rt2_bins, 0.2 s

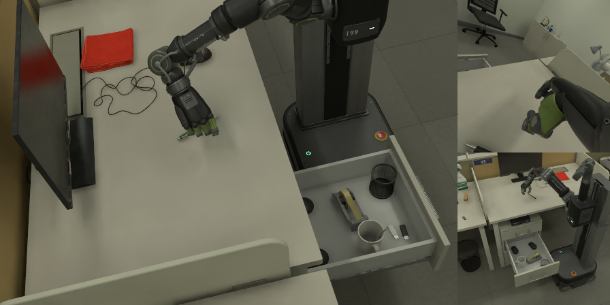R 322 -484 510, 4 14 -99, 96 28 8, 20, tips 18 26 97, 20 74 98, 6 50 70, -12 46 64, -26 44 58. Camera 1203 -470 1542, -61 1 -79, 19 97 -13

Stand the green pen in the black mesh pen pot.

0 109 101 127 116 131 136 194 128 128 128 128 128 128 128 128 128 128 128 128 128 128 128
